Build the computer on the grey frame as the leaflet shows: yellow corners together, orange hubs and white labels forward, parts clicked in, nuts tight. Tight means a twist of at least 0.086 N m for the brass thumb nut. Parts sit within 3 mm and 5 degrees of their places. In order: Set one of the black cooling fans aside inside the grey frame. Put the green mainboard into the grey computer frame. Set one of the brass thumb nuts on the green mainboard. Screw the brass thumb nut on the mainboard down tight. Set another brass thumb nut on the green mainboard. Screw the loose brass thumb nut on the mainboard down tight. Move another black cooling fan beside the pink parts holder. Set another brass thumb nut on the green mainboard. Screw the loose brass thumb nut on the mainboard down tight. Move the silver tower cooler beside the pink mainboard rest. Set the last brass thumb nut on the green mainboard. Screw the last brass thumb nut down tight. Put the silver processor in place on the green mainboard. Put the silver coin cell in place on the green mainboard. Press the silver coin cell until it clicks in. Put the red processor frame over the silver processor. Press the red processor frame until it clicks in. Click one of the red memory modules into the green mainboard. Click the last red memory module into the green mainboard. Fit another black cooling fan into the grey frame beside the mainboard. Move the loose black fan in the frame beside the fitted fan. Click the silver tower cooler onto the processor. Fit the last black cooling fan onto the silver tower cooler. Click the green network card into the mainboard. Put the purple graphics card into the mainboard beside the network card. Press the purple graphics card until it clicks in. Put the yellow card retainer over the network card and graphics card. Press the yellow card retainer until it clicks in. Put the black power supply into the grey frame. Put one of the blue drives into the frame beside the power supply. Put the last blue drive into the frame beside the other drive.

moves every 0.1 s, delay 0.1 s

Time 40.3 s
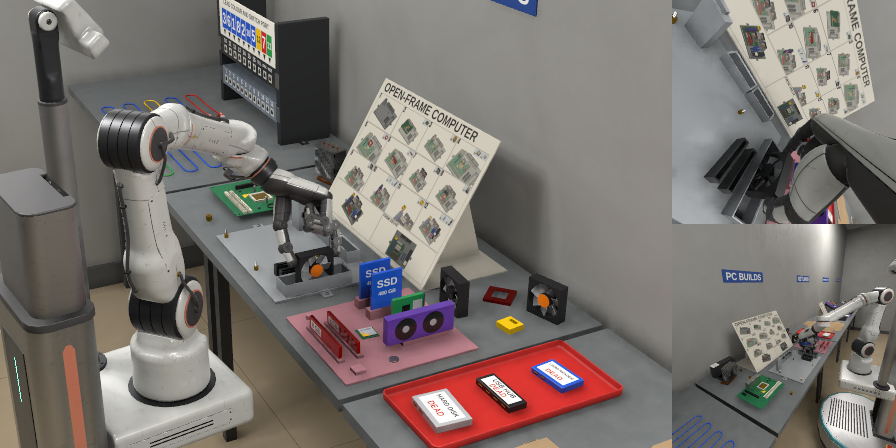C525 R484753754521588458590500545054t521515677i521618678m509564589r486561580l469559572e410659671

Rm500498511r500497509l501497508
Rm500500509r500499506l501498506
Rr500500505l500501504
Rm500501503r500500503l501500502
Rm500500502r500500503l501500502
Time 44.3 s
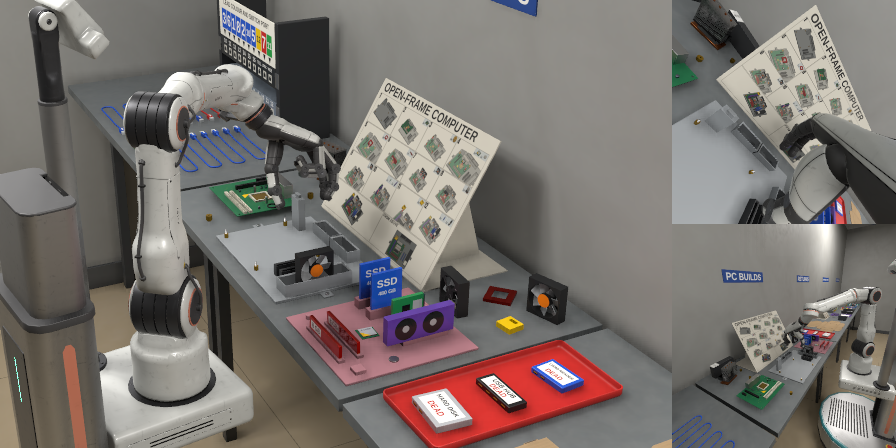C525 R476734794515594470590500544086t521515677i533623678m509621678r486557594l470555585e417657692

R490496557508500503500t500509500i500488500m500488500
R490499558508500503500t500508500i500488500m500488500
R490503558508500503500t500509500i500488500m500495500
R490507558508500503500t500502500i500495500m500495500
R490510556508499503500t500502500i500496500
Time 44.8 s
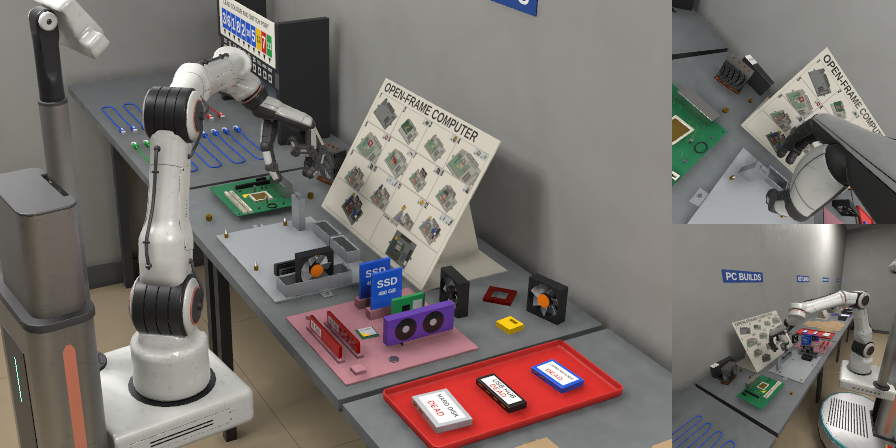C525 R470735827509598481590500544054t521529677i533604678m509605678r486557594l470555585e420662715

R490512556508499503500m500498500
R489512557508500503500t501510498i500494499m500496499r500500497l500500498
R490512555508500502500t500501500i500499500m500499500r499500500l501500500
R490512555508500502500t500499500i500501500r500500501l500500501
R491511549507500503500t500497501m500502501l500500501
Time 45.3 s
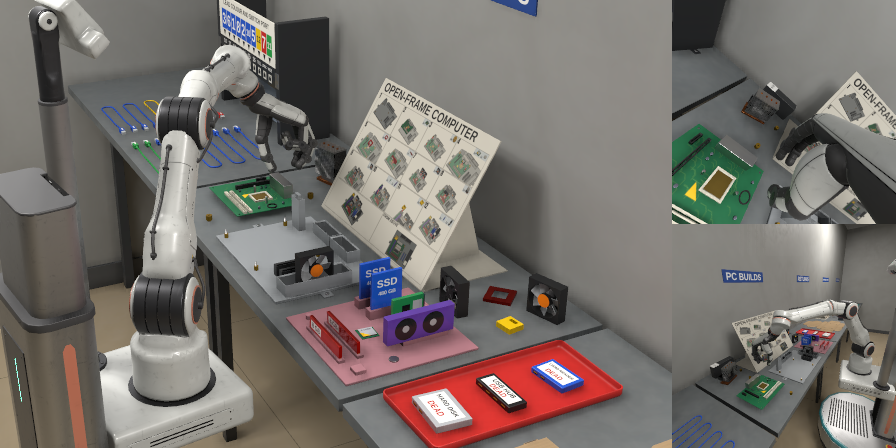C525 R463742859504600492590500544046t521533676i534600678m509601678r486557593l470555584e421675739

R493509541507500502500
R495506530506499501500
R496503519504499501500
R499500508
R501498502502500500500
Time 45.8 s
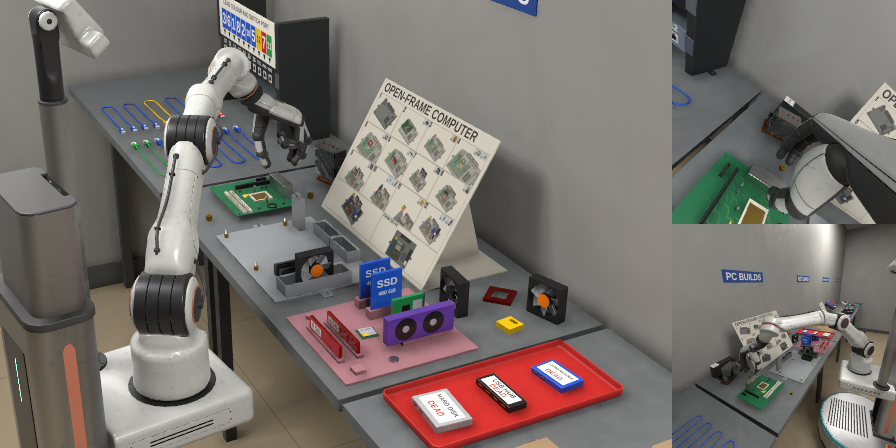C525 R459746877501600499589500545050t521531677i534602678m509602678r486557594l470555585e422689754

R501498499
hold
R500500498
R500508498
R500518497
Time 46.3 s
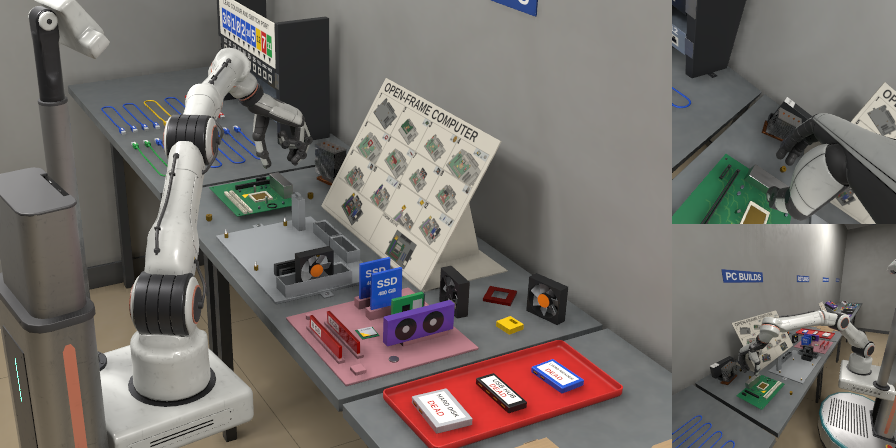C525 R460747877501600501589499545050t521531677i534602678m509602678r486557594l470555585e422689754

R500526497
R500527498501500500500
R499523498
R499515498
R499506499
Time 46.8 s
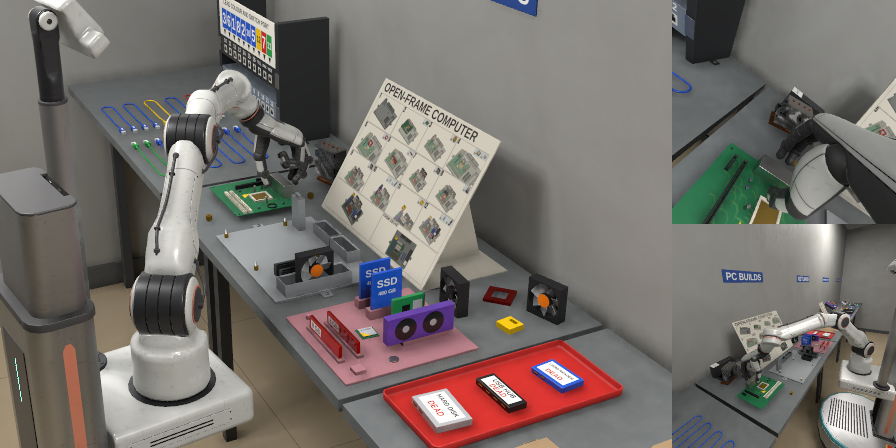C525 R460760876500600501589499545050t521531677i534602678m509602678r486557594l470555585e422688753

hold
hold
Rt500504500i500497500m500496500
Rt500506500i500495500m500494500
Rt500506500i500495500m500494500
Rt500505500i500495500m500494500
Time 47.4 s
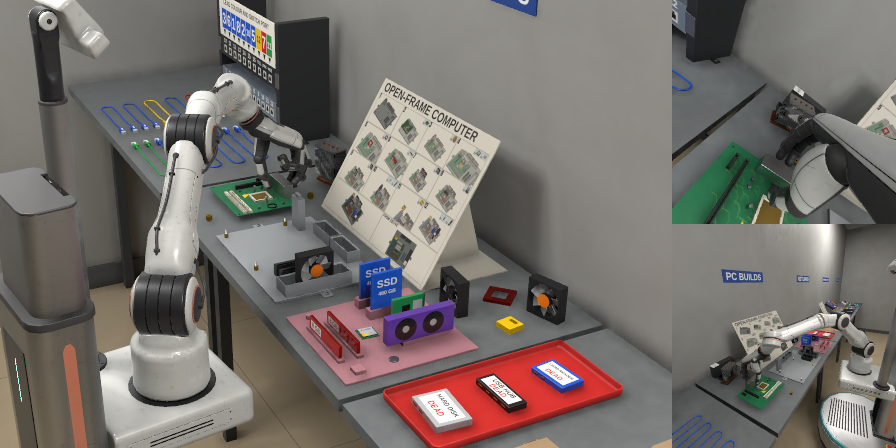C525 R460761877501600501589499545043t522534677i534599678m509599678r486557594l470555585e422688753

Rt500504500i500495500m500494500
Rt500504500i500495500m500494500
Rt500505500i500495500m500494500
Rt500505500i500495500m500494500
Rt500505500i500495500m500499500
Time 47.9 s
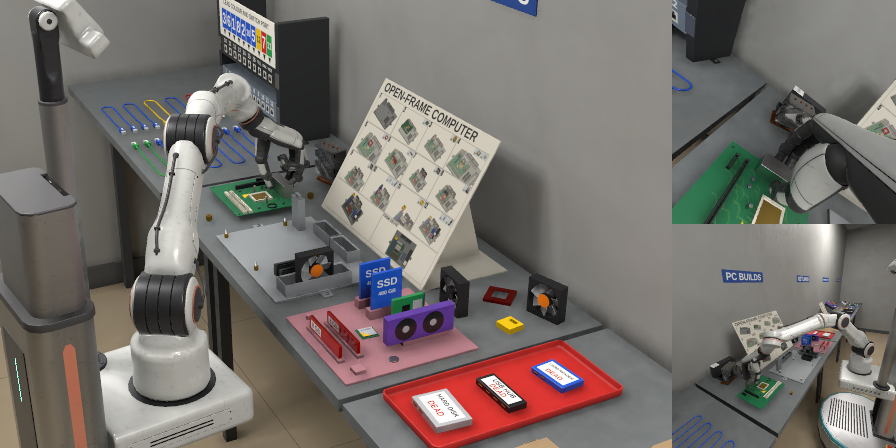C525 R460761877501600501589499545027t522541677i534591678m509589678r486557594l470555585e422688753

Rt499500500i500495500m500500499
Rt500508498i500497499m500494498r500500499
Rt502525492i498489496m500486494r500500496l500501497
Rt504540484i497482493m499480491l501501496
Rt505544481i497480492m499479490r500500496l501501496
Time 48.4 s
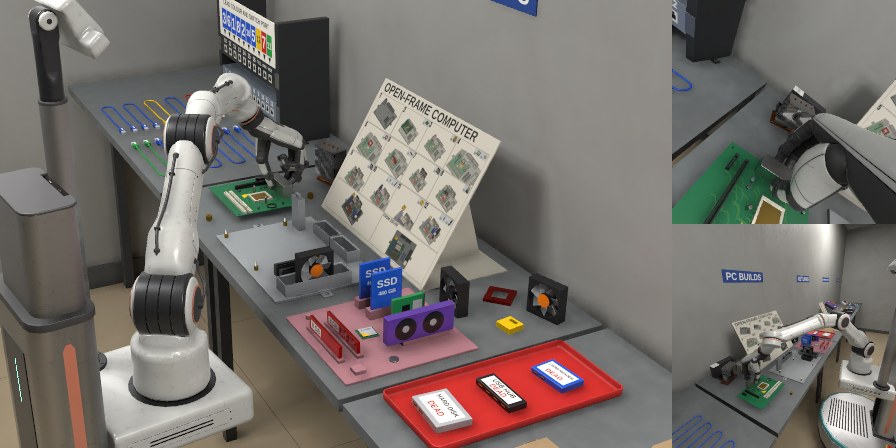C525 R460761877501600501589499545021t522544677i534587678m509587678r486557593l470556584e422688753

Ri497480492m498478490r500500496l501501496
Rr500500496
Rr500501496l500501497
Rr500501496l500501497
hold
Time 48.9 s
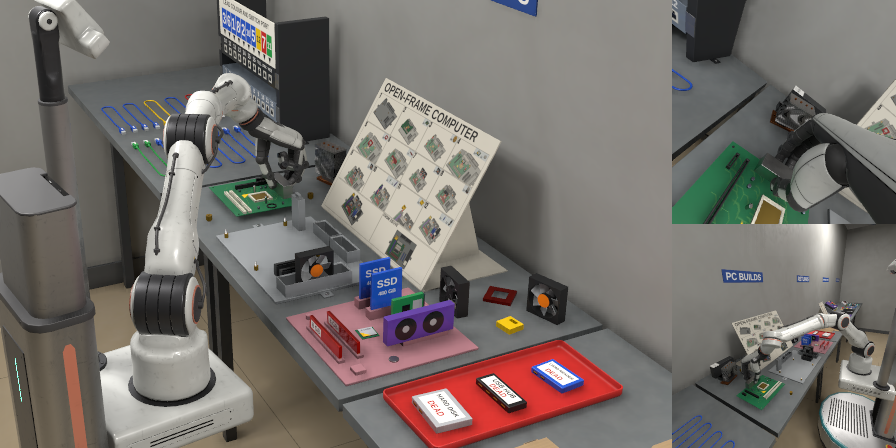C525 R460761877501600501589499545019t522546676i534586678m508586678r486557586l470557578e422688753

Rr499501496l500501497
hold
R500497498i496479492r499501497l500501497
hold
Rr500502499
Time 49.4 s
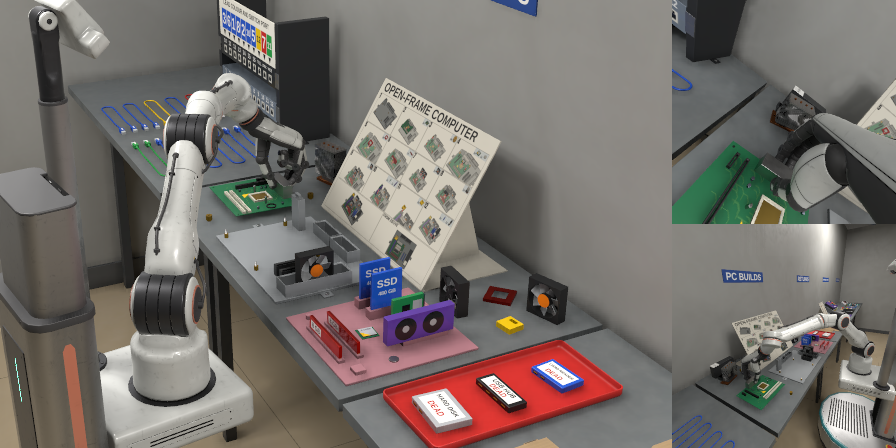C525 R460761876501600501589499545019t522546676i533587678m507586678r486559581l469559573e422688753

hold
hold
R499485499
R498473495
R494471478
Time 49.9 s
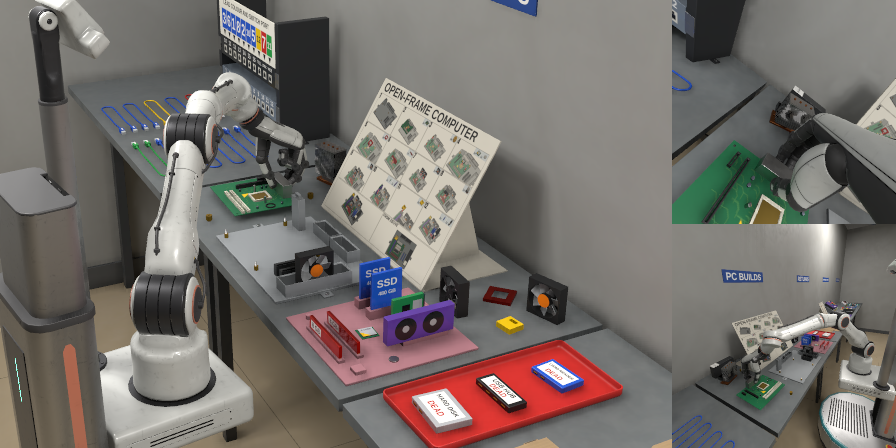C525 R460760876501600501589499545019t522545676i532587678m507586678r486560580l469559572e422688753

R489475459500500501500
R486477448
R486478445499500502500
R486481443t503543481m500480490r499501499
R488481442
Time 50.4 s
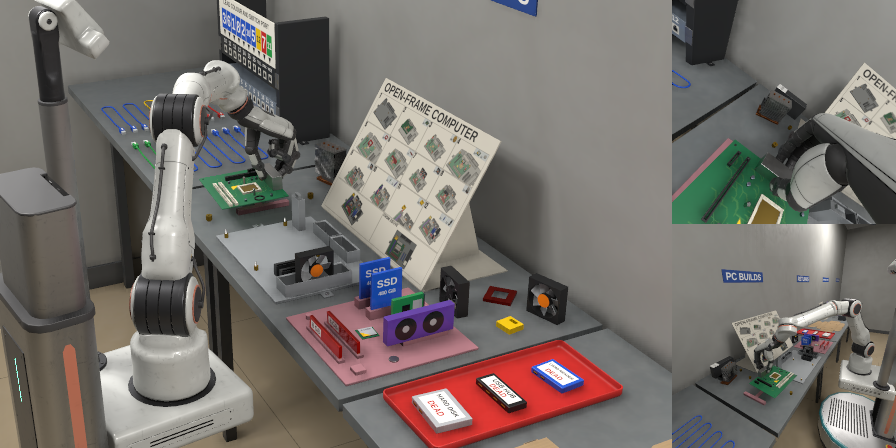C525 R454747856500600503589499545019t522545677i532587678m507585678r486560580l469559572e419670732

R496485443
R507490442497500502500
R522497445
R533503451
R540508456
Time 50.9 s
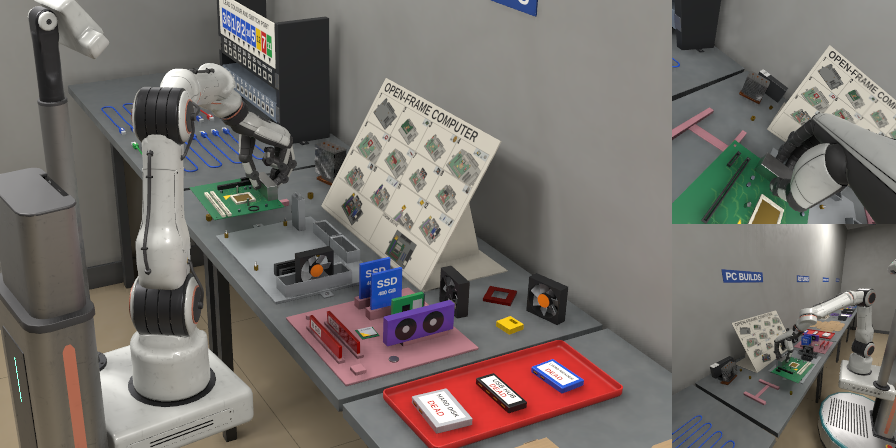C525 R456741825499600502589500545019t522545676i532587678m507585678r485561579l469559572e418659703

R542510460498501501500
R534515469499501501500
R524522478
R512522488499500500500
R504517495t502543482m500480491
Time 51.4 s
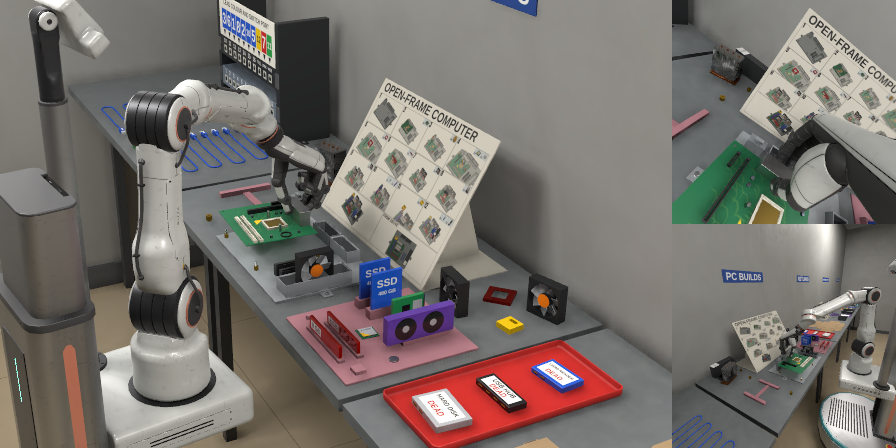C525 R474750807497600501589502545019t522545676i532586678m507585678r485561579l469559572e418657692

R500508499
hold
hold
hold
R500499500
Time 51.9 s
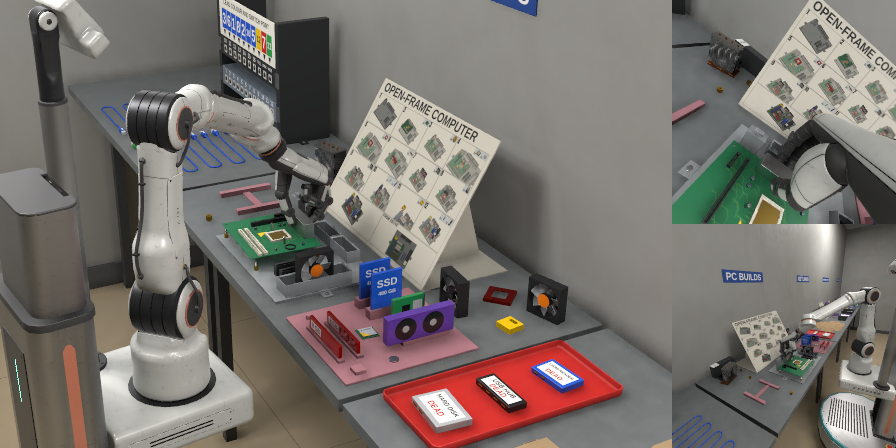C525 R476755806498600500589502545019t522545677i533586678m508585678r485561579l469559572e418657693

R500501500500499501500
R500501500500498501500
R500501500500498500500
R500501500
R500501500500499501500
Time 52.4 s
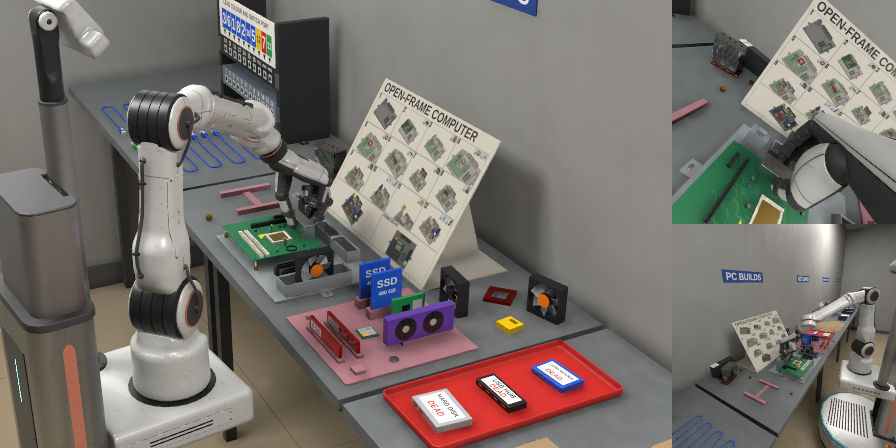C525 R476756806498600500588502547019t522545677i533586678m508585678r485561579l469559572e418657694

R500501499500499501500
R500501499
R500501499
R500501499
R500501499
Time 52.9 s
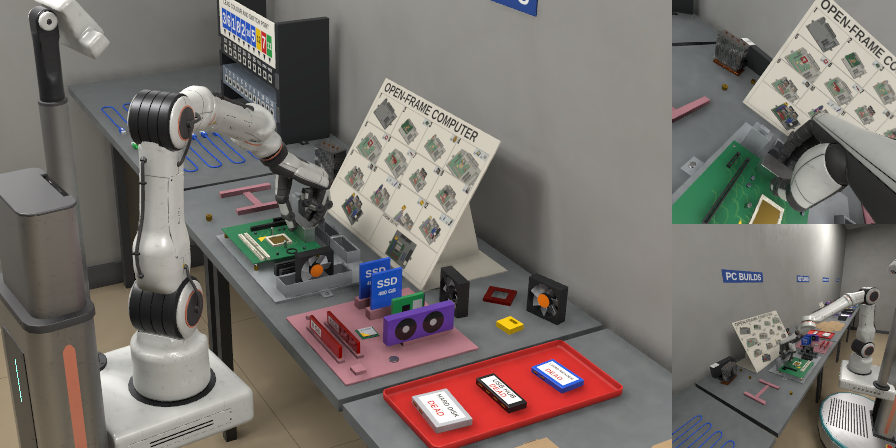C525 R475758806497600500588502548019t522545677i533586678m508585678r485561579l469559572e419658694

R500501499
R500501499
R500501499
R500501499
R500501499
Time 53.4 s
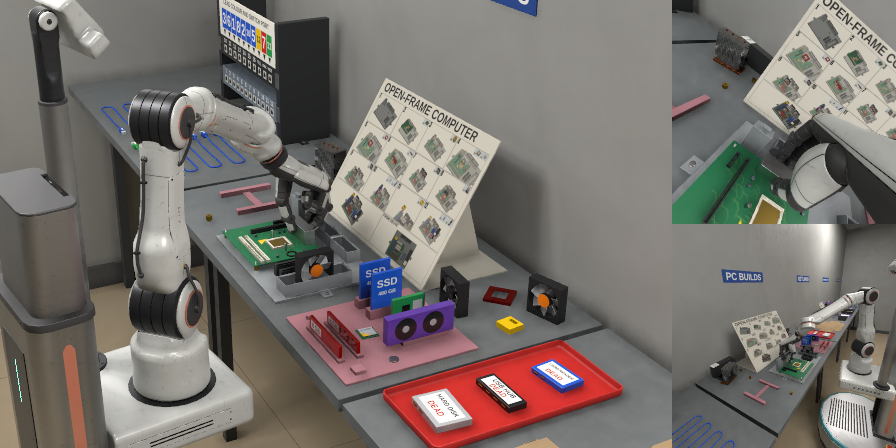C525 R476760807497600500588502548019t522545677i533586678m508585678r485561579l469559572e419658695

R500501498
R500502498
hold
R500498499
hold
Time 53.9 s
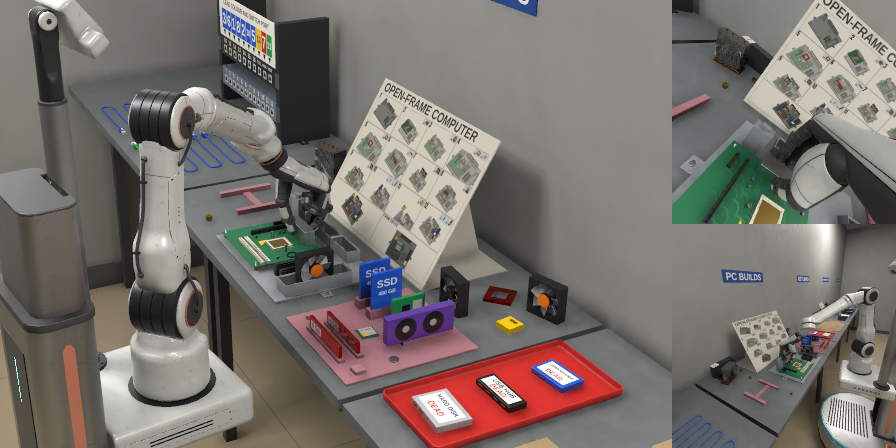C525 R476760806498600500588502548019t522545677i533586678m508585678r485561579l469559572e419658695

Rt501543482i498480493
hold
hold
hold
R500499499500500500500t500535487i497484495m500484493
Rt500514496i499494498m500494497
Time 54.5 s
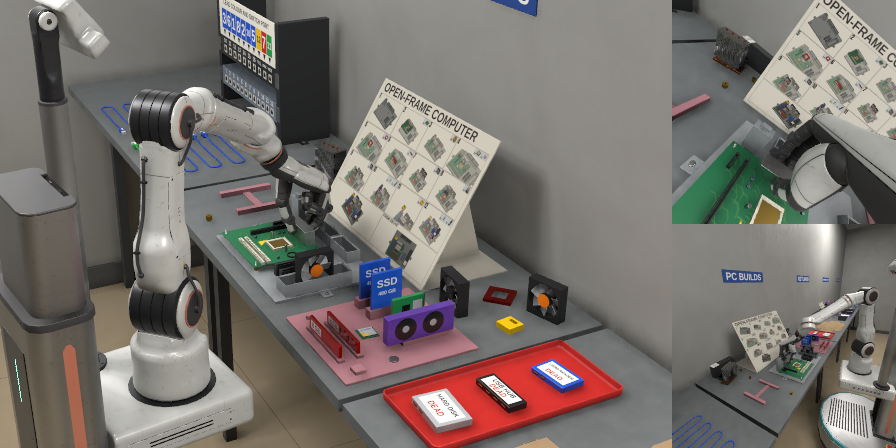C525 R476760807497600500588502548019t522545677i534586678m508585678r485561579l469559572e419658695

Rt500499500i500501500m499500500l500500501
Ri500501500m499501500l500500501
Rt500499500i500502500m500502500l501500500
Rt500499500i500502500m500502500l501500500
Rt500496500i500505500m500505500r500499501l501499501
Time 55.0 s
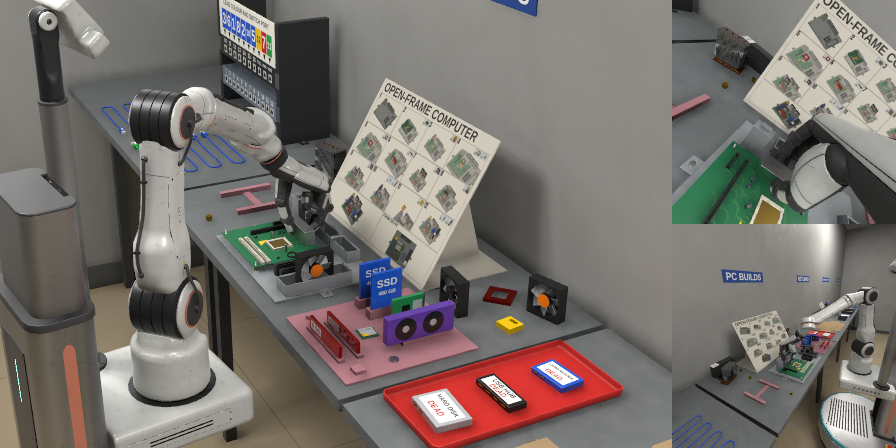C525 R476760807498600500588502548025t522542677i533589678m508588678r485561579l468559572e419658695

Rt500490499i500510500m500510500r500498506l501497504
Rt500493500i500508500r500498505l502496505
Rm501505500r500498509l501498507
hold
Rt500501500r500499506l501500503
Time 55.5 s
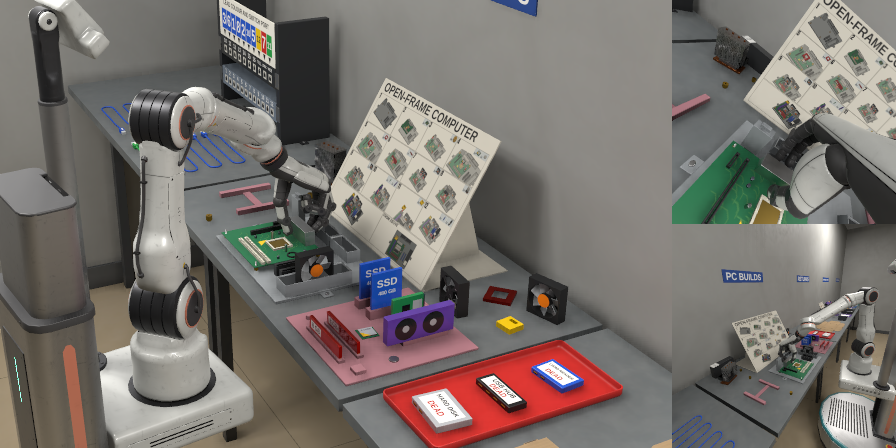C525 R476760807497600500588502548043t522534677i533598678m509598678r486558588l469556579e419658695

Rl501500502
Rr500500503l501500503
hold
Rl500500502
hold
hold
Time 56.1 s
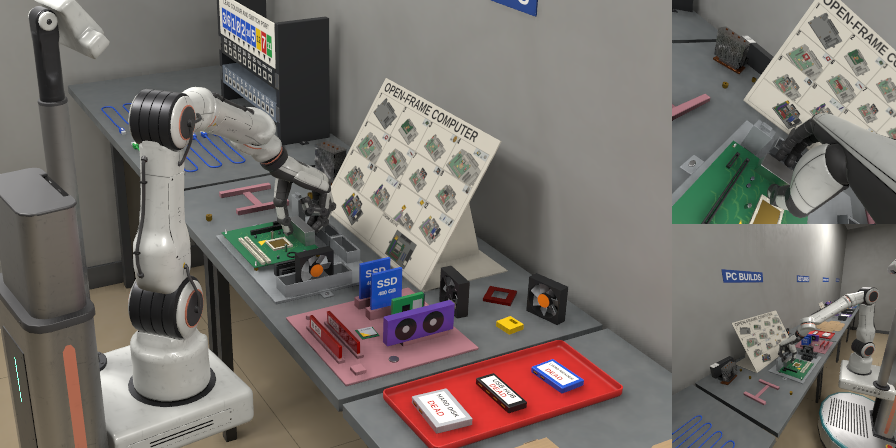C525 R476760807497600500588502548042t522535677i533598678m509598678r486557594l469555584e419658695

hold
R500500499
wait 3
R500491499
R500482499
R500480499
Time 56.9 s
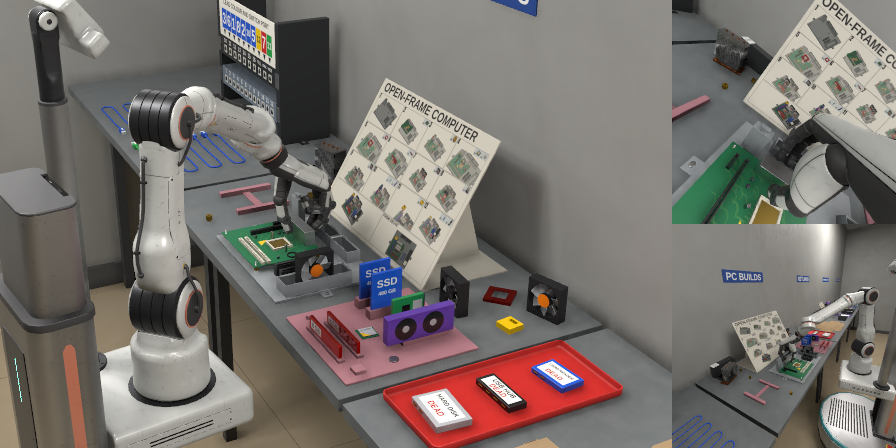C525 R475758807497600500588502548042t522535677i533598678m509598678r486557594l469555584e419658695

R500486499
R500493498
R501497499
hold
R500499499
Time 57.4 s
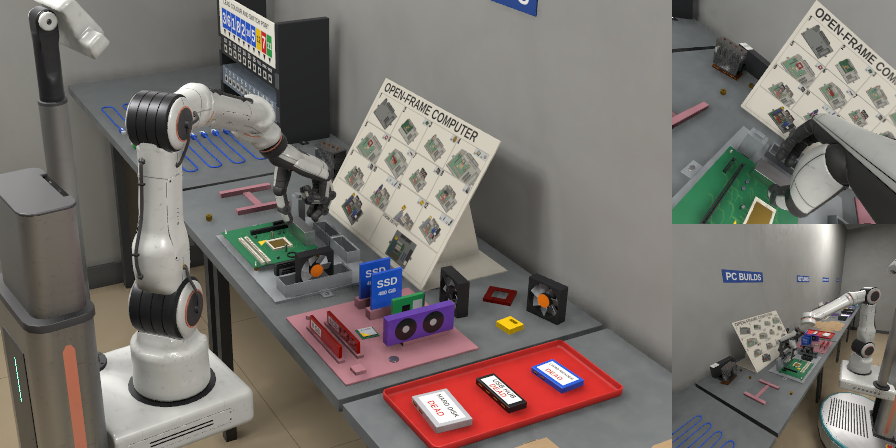C525 R476753806497600500588502548042t522535677i533598678m509598678r486557594l469555584e418657693

hold
R500499499t499495501i499507502m499495497
Rt499480503i496524504m498476480
Rt500464501i492539501m498466456
Rt500459498i491536497m500472444
Rt500470495i492524494m501491457
Ri497511497m501501479
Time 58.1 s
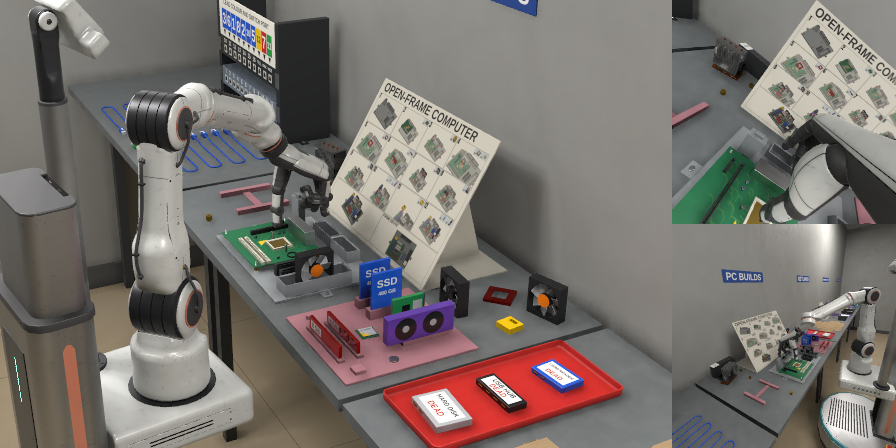C525 R476753806497600500588502548079t521499679i526638680m507563632r486557594l469555584e418657693

Ri498506498m501499492
Rm501499494
hold
Rt501500500
hold
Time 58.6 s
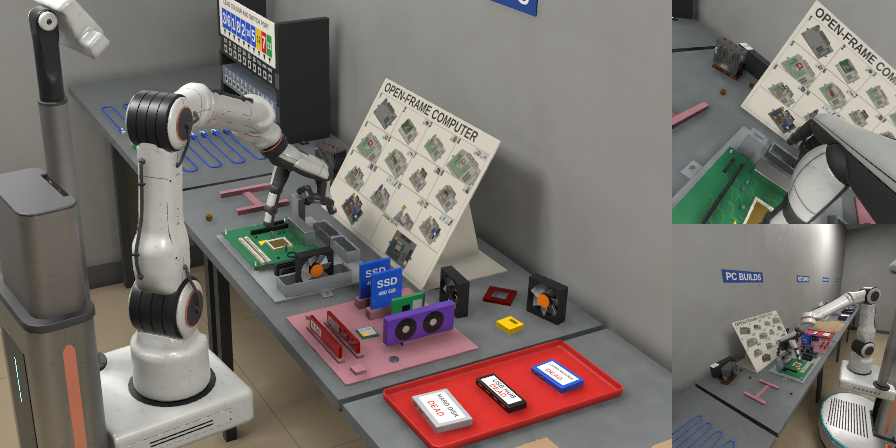C525 R476753806497600500588502548099t521484675i521648676m509562607r486557594l469555584e418657693

hold
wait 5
R500487499
R500475502500499500500t500509502i500498501
R501467515500494500500t500515502i500492502
R503468531500489500500t500517501i500489501
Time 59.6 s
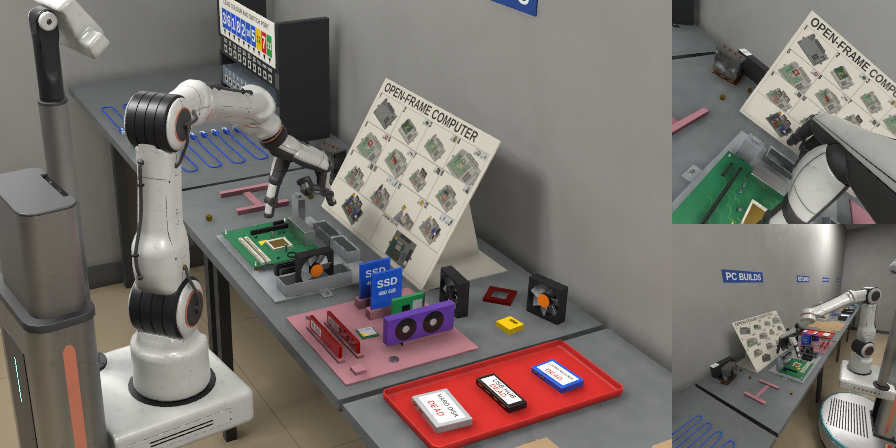C525 R475746808498600500587502549093t522489676i521646677m509562606r486557594l469555584e418657692

R504480545500485500500t500512500i500489500
R504493554501482500500t500511500i500489500
R505502558501480499500t500513500i500487500
R505507558502480499500t500515500i500487500
R505514555503481500500t500511497i500488500
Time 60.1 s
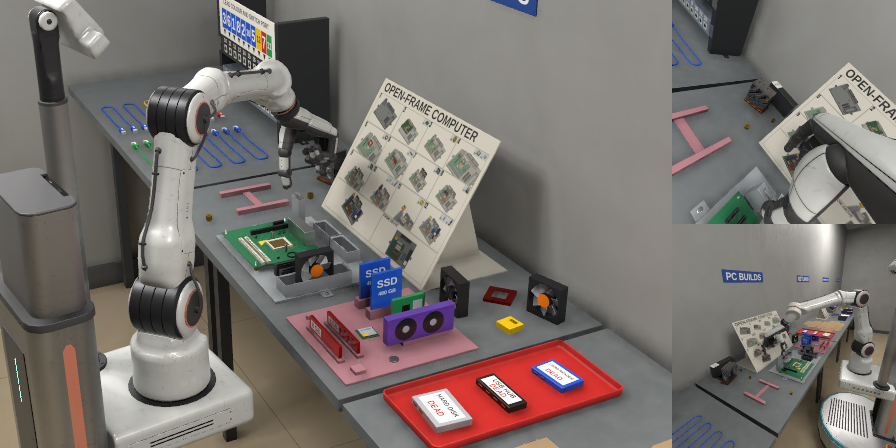C525 R477740835499600497567502574059t522513677i522625678m509562606r486557594l469555584e424661709

R505519554503480500500t500509493i500487495
R505525552503480500500t500508487i500488489
R504528548503482500500t500507487i501488482
R504527543503484500500t500503492i502489484
R503522536504486500500t501506491i502489491
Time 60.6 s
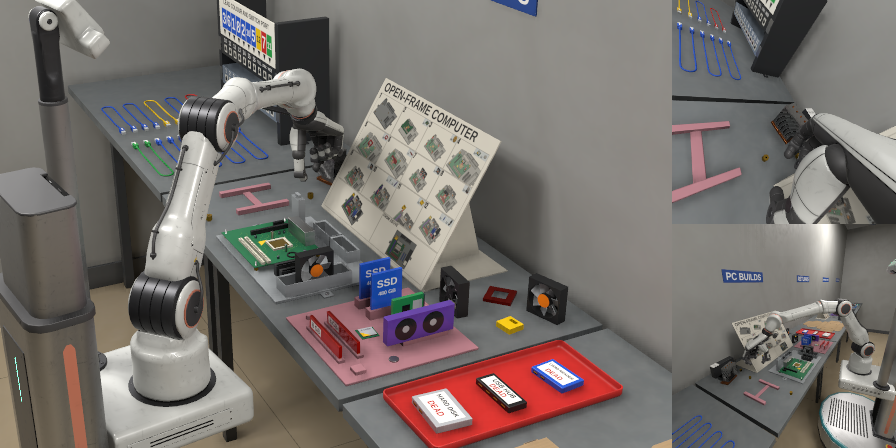C525 R479752863500600498536502593032t522529662i522603662m509562606r486557594l469555584e434673734

R502515525504490500500t502511493i502490497
R502510515503494500500t502511495i501494500
R501504507502497500500i500496500
R500501502t501504500
Rt499496500i500497499m500500499l501500500
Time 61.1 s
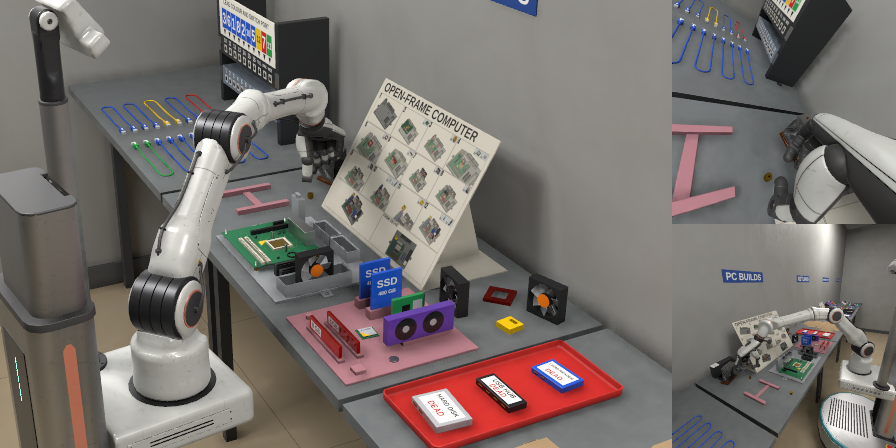C525 R480758874500600500523500597015t524541655i524592657m509562606r486557594l469555584e439684745

Rt499501498i501493497m500500496r500500497l501501497
R500501499t500502500i500501500m499500500r501500500l501500500
R500508499i500502501m500500501r500500501
R500517499
R499524499m500500501l500500501
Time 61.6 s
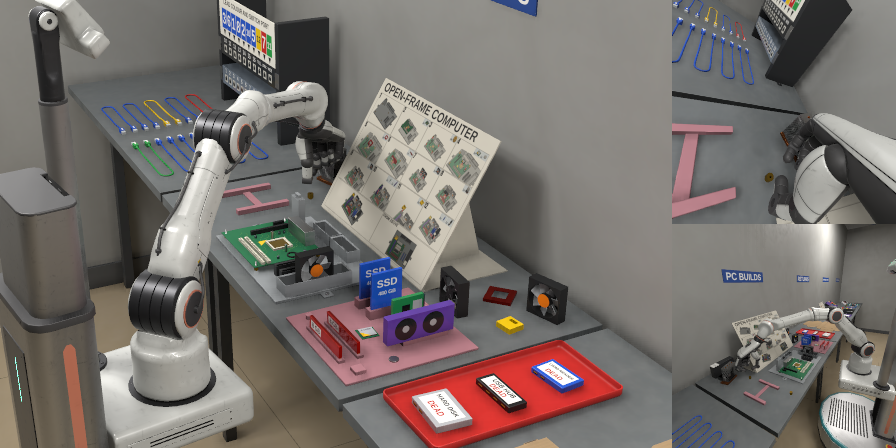C525 R480761874500600501523499597012t524542655i525590656m509562605r486557594l470555584e439684745

R499525499501501500500
R500519499
R500513498
R500506498
hold
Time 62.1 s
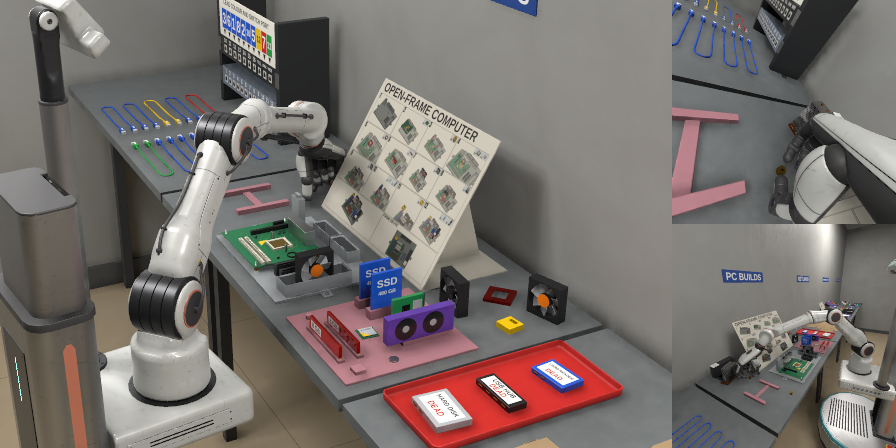C525 R480772874500600501524499597012t524543655i525591657m509562606r486557594l470555585e440685746

hold
hold
hold
R499498499
hold
hold
R500498499
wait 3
R500500499
R500501499
R500502499
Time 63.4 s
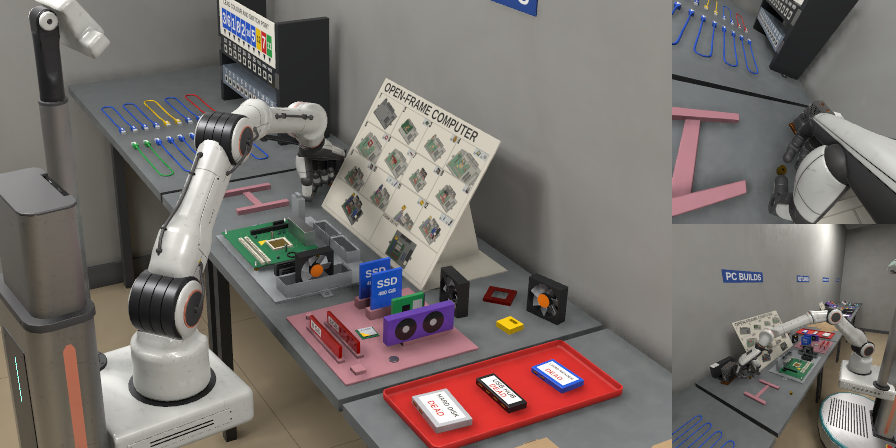C525 R480772874500600501524499597012t524543655i525591657m509562606r486557594l470555585e440685746

R500501499
R499501498
R499501498
R500501499
R500501499
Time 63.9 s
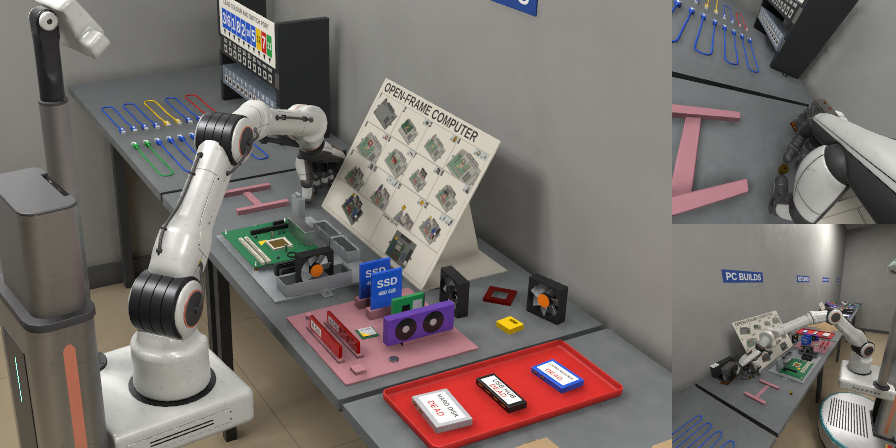C525 R480773874500600501524498597012t524543655i525591657m509562606r486557594l470555585e440685746

R500501499
R500499499
Ri499501501
hold
hold
Ri499502501
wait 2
R499499498
R500498498499500499500t500501500i499500501
Rt500505500i500495500
Ri501494500
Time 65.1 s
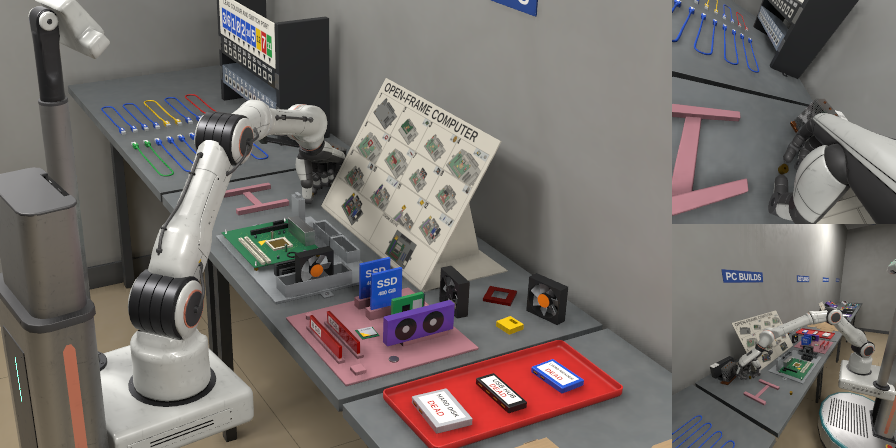C525 R480773874501600501524499597012t524543655i524591657m509562606r486557594l470555585e440686747

Ri501494500
Rt500502500i501495500
Rt500502500i500495500
Rt500502500i500495500
Rt500500499i500498499
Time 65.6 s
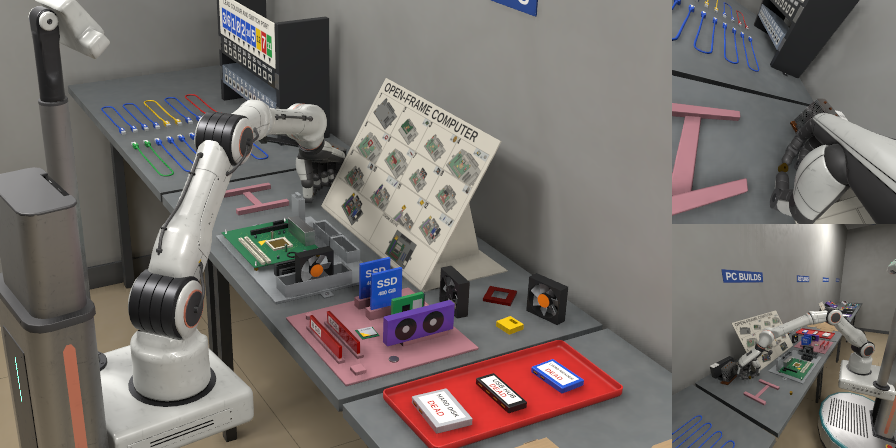C525 R480773874501600501524499597003t524548655i526583657m509561605r486557594l470555585e440686747

Rt501510495i502490494m500500497r500500497l501500498
Rt503519490i504481489m500499495r500500496l501500496
Rt504524487i505477486r500500496
Rt503522489i504479487m500500495r500500496l501501496
Rt502515494i502487494m500500495r500500496l501501496
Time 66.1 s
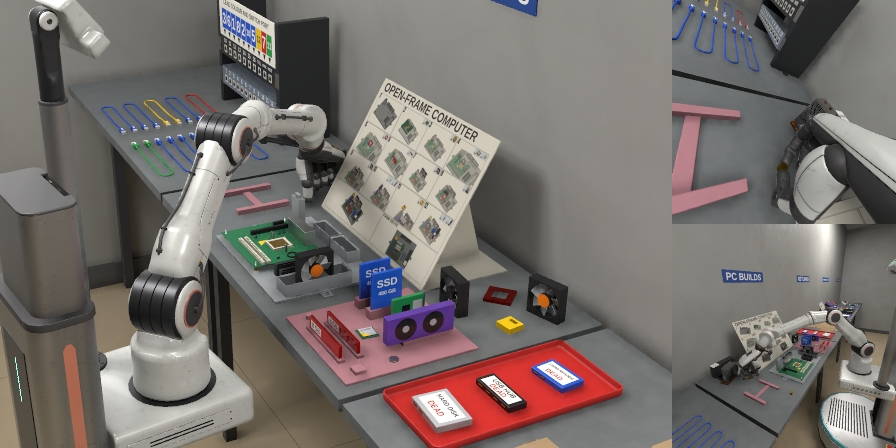C525 R480774874501600500524499597000t525557650i528573652m509561601r486557590l470556581e440686747

Rm500500496r500501496
Rt499497504i499503505m500501508r500500506l500499506
Rt499501503i499501504
Rt500502502
R500497499t501504498i501497498m500501501
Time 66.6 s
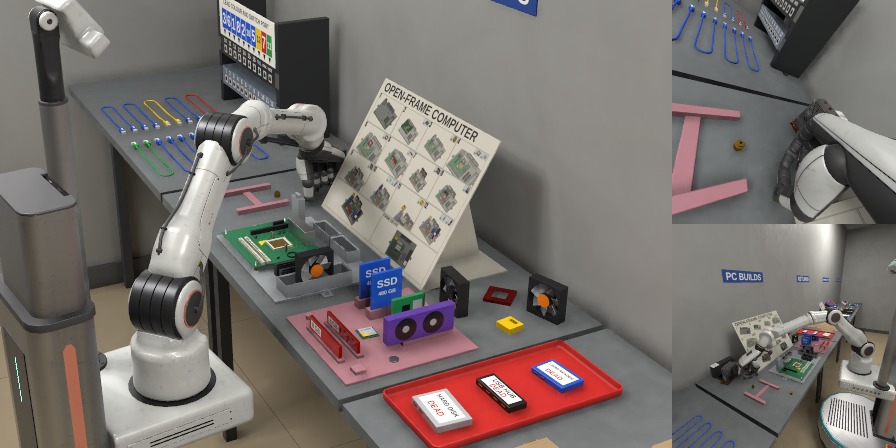C525 R480773874501600501524499597000t524556654i526575656m509561604r486557592l470555583e440686747

R500489499t502510495i502490495m500499495r500500496l501500496
R498478499500500499500t501506496i501493496m500500497r500500497l501500497
R489471500497500492500t501502498i500498498
R479472502494500484500t500492500i499509500m499500502r500500501l500500502
R472479505493500479500t500485502i498516500m499500503r500500503
